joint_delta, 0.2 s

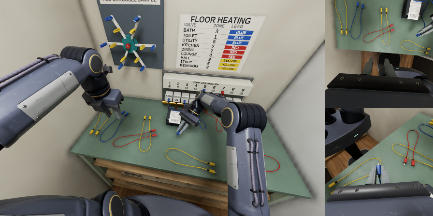R joints -19 59 -17 63 28 93 -135, 484 -9 134, -54 45 -71, 64 77 0, 12. L joints 28 -12 34 98 -14 85 5, 346 259 363, 15 0 -99, 0 -100 0, 32. Torso joints 510. Base. Camera 54 15 709, 72 13 -69, 18 -98 0

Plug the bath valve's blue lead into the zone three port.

R472479484519596401637488 L500500500499500501500500 B500500500
